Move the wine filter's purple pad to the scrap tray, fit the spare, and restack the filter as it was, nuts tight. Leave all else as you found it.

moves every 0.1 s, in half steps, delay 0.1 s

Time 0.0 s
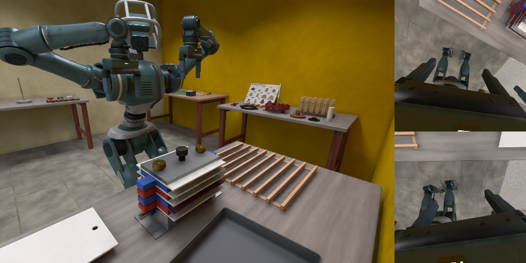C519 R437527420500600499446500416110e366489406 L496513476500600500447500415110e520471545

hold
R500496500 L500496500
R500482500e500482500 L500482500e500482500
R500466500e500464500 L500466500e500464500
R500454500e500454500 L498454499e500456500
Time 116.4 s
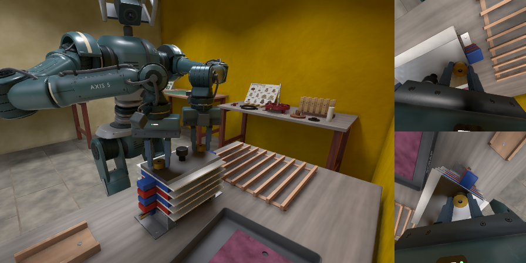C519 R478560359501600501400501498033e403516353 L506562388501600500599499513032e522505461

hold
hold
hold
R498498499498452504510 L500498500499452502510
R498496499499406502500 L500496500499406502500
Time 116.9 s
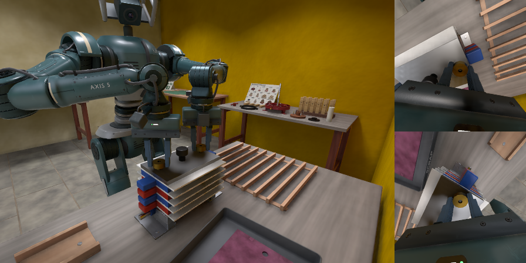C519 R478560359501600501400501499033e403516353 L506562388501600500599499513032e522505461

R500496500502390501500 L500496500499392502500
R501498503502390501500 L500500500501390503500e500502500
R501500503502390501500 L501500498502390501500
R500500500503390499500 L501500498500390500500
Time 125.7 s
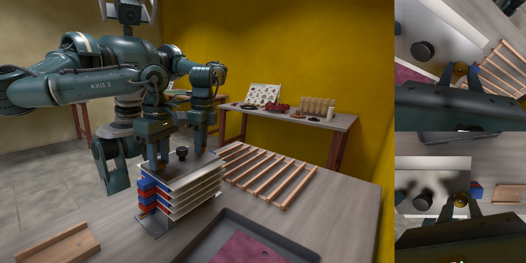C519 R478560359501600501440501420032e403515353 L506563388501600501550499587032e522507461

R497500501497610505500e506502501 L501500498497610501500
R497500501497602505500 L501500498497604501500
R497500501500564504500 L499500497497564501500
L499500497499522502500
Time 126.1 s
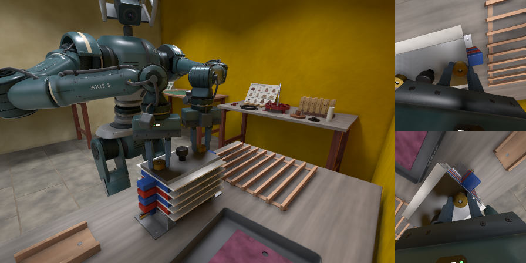C519 R478560359501600500400501494032e403516353 L506563388501600500598499518032e522506461

L499500497499504502500
hold
L500500500500500500500
hold
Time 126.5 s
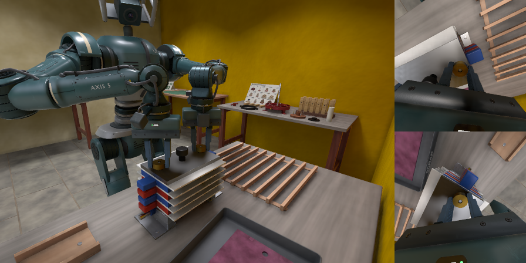C519 R478560359501600500400501498032e403517353 L506563388501600500599499513032e522506461

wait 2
R497500501501454503510 L499500497499452502510
R497500501501408503500 L499500497499406502500
R499500502501392503500 L501500498499390502500
R502500501502390501500 L500500500499390502500e503502504
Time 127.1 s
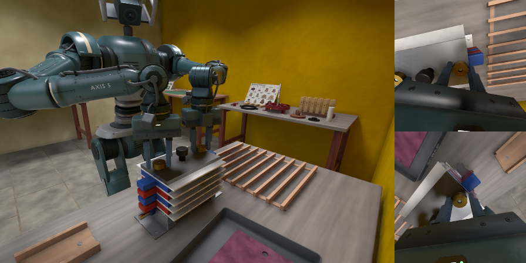C519 R478560359500600500410500456042e403516353 L506563388501600500584499555042e522507461

R503498499503390499500 L499500502499390502500
R501500498503390499500 L499500502502390501500
R500500500502390501500 L500500500502390501500
R500500500503390499500e497486496 L500500500502390501500
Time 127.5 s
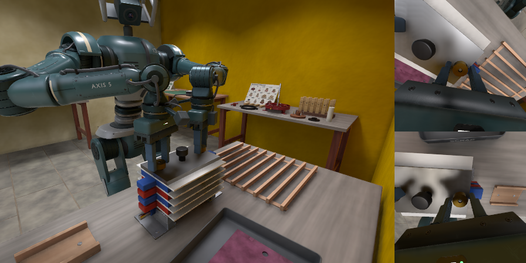C519 R478560359500600500462500408042e403515353 L506563388500600499527500596042e522508461

R500500500501390498500 L500500500500390500500
R500500500501390498500 L500500500500390500500e500502500
R500500500503390499500 L500500500501392503500
R500500500503390499500 L500500500501390503500
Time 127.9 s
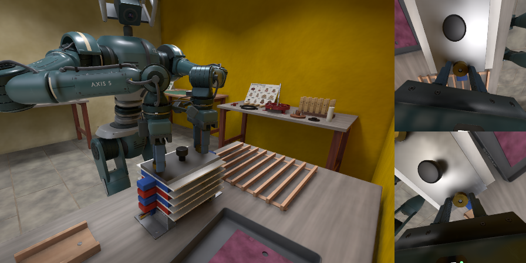C519 R478560359500600500542500409042e403512353 L506563388501600500447501585042e522509461

R500500500501390498500 L500502500502390501500
R500500500501390498500 L500500500500390500500
R500500500503392499500 L500500500500390500500e498506499
R500500500503392499500 L500500500502390501500
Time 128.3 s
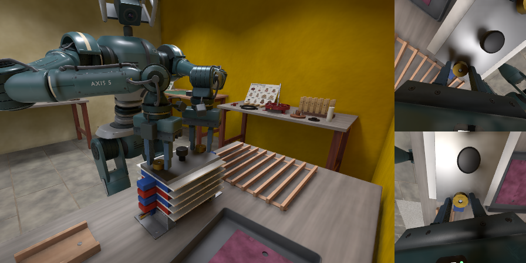C519 R478560359500600500595500470042e403512352 L506563388500600499402500519042e521512461

R500500500501390498500e499486497 L500500500502390501500
R500500500501390498500 L499500502502390501500
R500500500501390498500 L500500500500390500500
R500500500503390499500 L500500500500390500500e498510504
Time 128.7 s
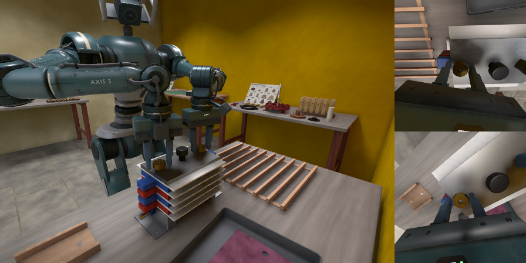C519 R478560359500600500587500549042e403510352 L506563388500600500420500440042e520514461

R498500499503390499500 L500500500499390502500
R500500500501404498481 L500500500499406502481
R500500500500482500500 L500500500500482500500
R500500500499564502500 L500500500501564498500
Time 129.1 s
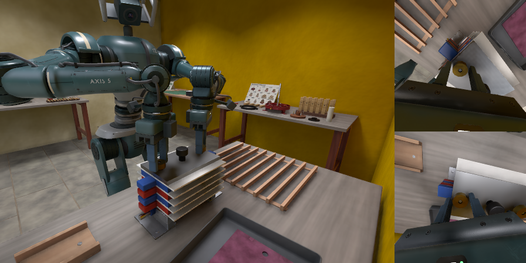C519 R478560359500600500527500596036e403509352 L506563388500600499485499401042e520517461

R500500500499602502500 L500500500500602500500e505482498
R500500500497610501500 L500500500500610500500
R500500500496612503500e504498500 L500500500498610499500
R500500500498610504500 L500500500498610499500
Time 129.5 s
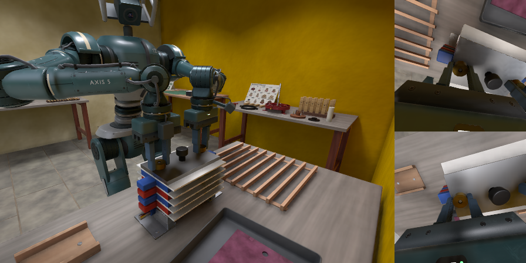C519 R478560359501600501584499554033e403510352 L506563388500600500423500436033e521514461

R498500499497610505500 L500500500498610499500
R498500499497610505500 L500500500498612499500
R498500499497610505500 L500500500496612498500e506488501
R498500499497610505500 L500500500496610498500
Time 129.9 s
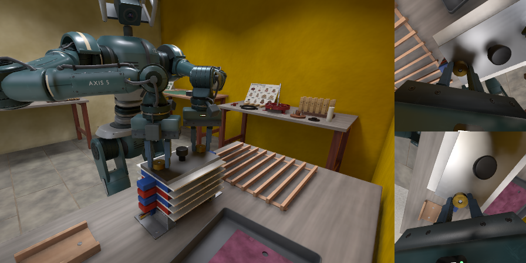C519 R478560359502600501599498485033e402511352 L506563388500600501400500503033e521512461

R498500499498610508500 L500500500498610499500
R498500499499610506500e511500501 L500500500498610499500
R498500499500610504500 L500500500498610499500
R498500499500610504500 L500500500498610499500e505486503
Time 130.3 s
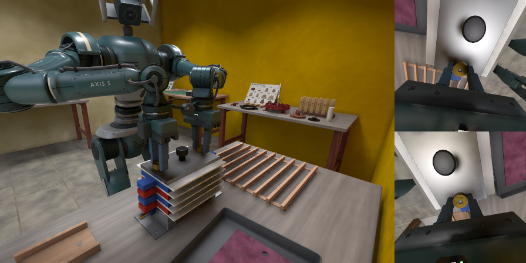C519 R478561359502600499556499417033e403512352 L506563388500600500435500576033e521510461

R498500499502610505500 L500500500498610499500
R497500501500610504500 L500500500496610498500
R497500501501610503500 L500500500496610500500
R497500501501610503500e502502501 L500500500496610500500
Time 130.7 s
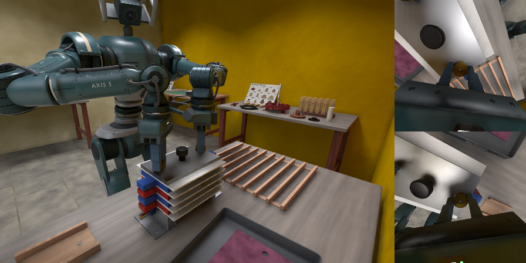C519 R478561359501600499477500403033e403514353 L506563388500600501511499599033e522508461

R497500501501610503500 L500500500496610500500
R497500501500610504500 L500500500497610501500
R497500501500612504500 L500500500497610501500e506490505
R497500501498604504500 L500500500497602501500
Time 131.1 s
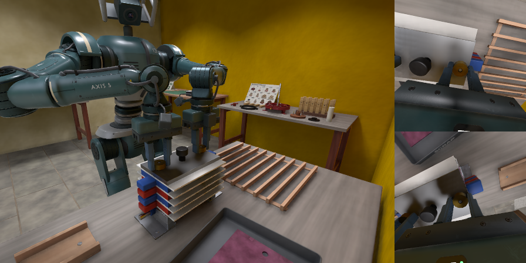C519 R478561359501600500413501451033e403516353 L506563388501600501581499559033e522507461

R497500501498564504500 L500500500496564503500
hold
R499500502500504504500
hold
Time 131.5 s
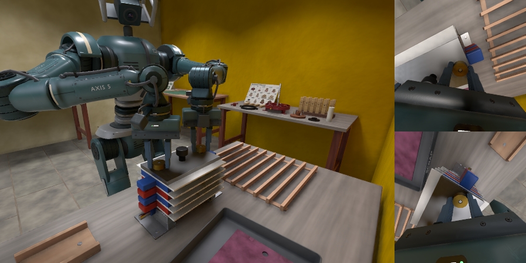C519 R478561359501600500400501498033e403517354 L506563388501600501599499514033e522506461

hold
R497500501501452503510 L500500500499454502510
R497500501501406503509 L500500500499408502500
R499500502501390503500e506484497 L498500499498392504500
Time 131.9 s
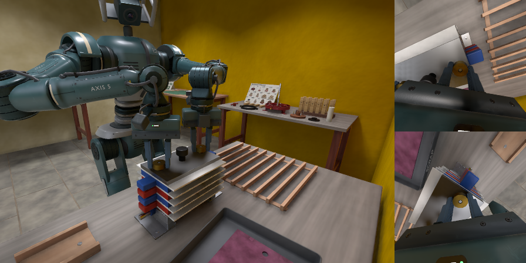C519 R478561359501600500401501485035e403517354 L506563388501600501596499527034e522506461

R502498501502390501500 L498500499499392502500
R501498498501390498500 L500500500500390500500e500502500
R500500500501390498500 L500500500500390500500
R500500500503390499500 L500500500500390500500
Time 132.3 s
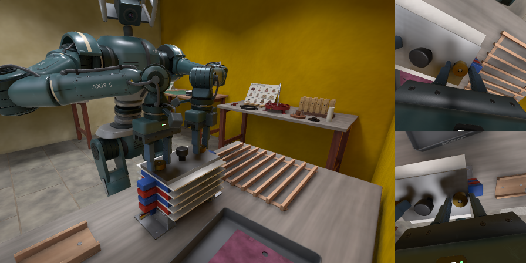C519 R478561359500600500444500417042e403514353 L506563388500600500546500589043e522508461

R500500500503390499500 L500500500501390503500
R500500500501390498500 L500500500501390503500e500502500
R500500500501390498500 L500500500500390500500
R500500500502390501500 L500500500501390498500
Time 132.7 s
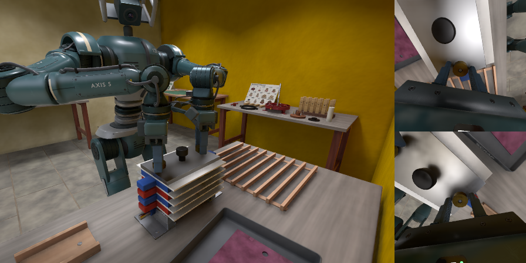C519 R478561359500600500533500406042e403513353 L506563388500600500456500590043e522509461

R500500500502390501500e499488497 L500500500502390501500
R500500500501390498500 L500500500501390503500
R500500500501390498500 L500500500500390500500
R500500500503390499500 L500500500500390500500
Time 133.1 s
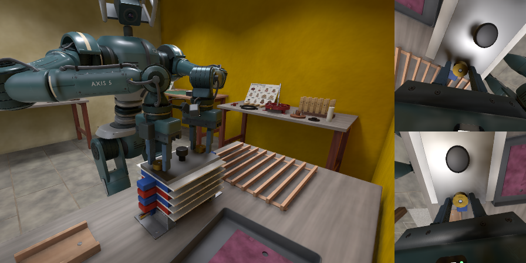C519 R478561359500600500587500451042e403511352 L506563388500600500408500538043e521511461

R500500500503390499500 L500500500502390501500e497506501
R501500498503392499500 L500500500502390501500
R500500500503392499500 L500498500500390500500
R500500500501390498500e501490498 L500500500499390502500
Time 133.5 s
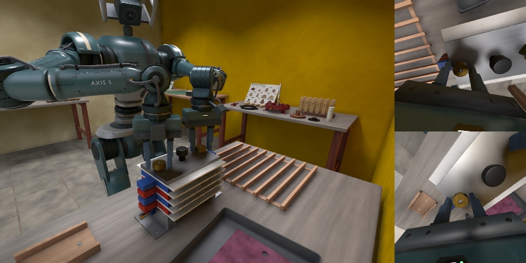C519 R478561359499600500595500531042e403511352 L506563388501600500409501458043e521513461

R500500500501390498500 L500502500499390502500
R500498500503390499500 L500500500502390501500e496508500
R500500500503404499481 L500500500502406501480
R500500500500482500500 L500500500500482500500
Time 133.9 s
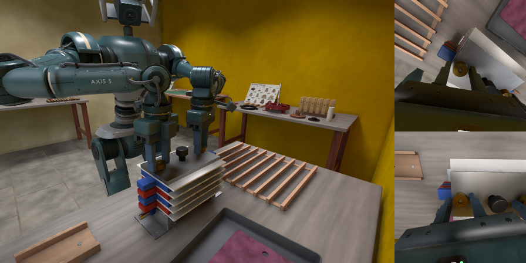C519 R478561359499600500542500591042e404509352 L506563388500600500470500405043e520516461

R500500500497564501500 L500502500500564500500
R500500500497602501500 L500500500498602499500
R500500500497610501500e498502499 L500500500498610499500e506484501
R500500500497612501500 L500500500498612499500
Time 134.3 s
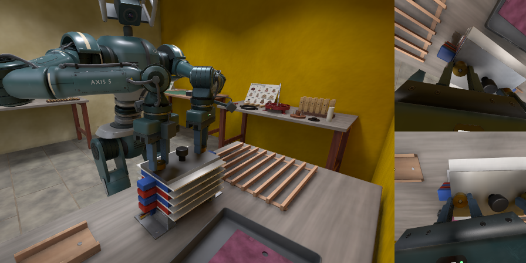C519 R478561359500600500563500578032e403510352 L506563388500600500447500415032e520515461

R499500497496610503500 L500500500498612499500
R499500497496610503500 L500500500498610499500
R499500497496612503500 L500500500498610499500
R498500499497612505500e504500500 L500500500498610499500e506486501
